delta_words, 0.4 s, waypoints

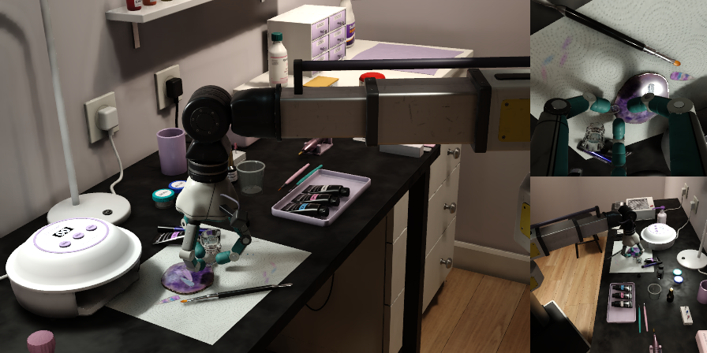R -115 590 1005, -8 100 -2, -99 -8 -8, 27, tips 0 -21 133, 19 10 133, -18 11 133. Camera 604, -2 41 91, 100 4 0

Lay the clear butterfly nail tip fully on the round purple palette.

R down 8 tipaway 0 close 1t500500500i500500500m500500500
